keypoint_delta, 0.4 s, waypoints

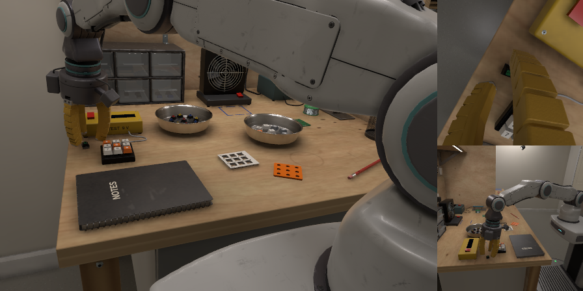R -268 290 633, -10 99 10, 38 -6 92, 36. Camera 316, 3 42 91, 100 -7 0

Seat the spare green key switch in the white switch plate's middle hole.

R495519501503500505500500496
